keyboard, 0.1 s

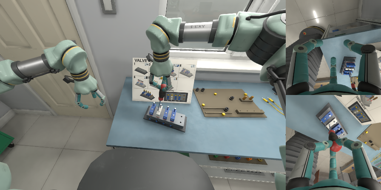R 91 352 394, 14 99 2, 99 -14 4, 11, tips 0 -10 142, 13 6 144, -15 7 144. L -238 412 353, 0 100 1, -24 0 97, 63, tips 0 39 147, 34 -20 147, -34 -20 146. Base. Head 5 46. Camera 1392, 0 72 69, 100 0 0

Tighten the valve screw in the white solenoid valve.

R> d1 s1 q13 x11
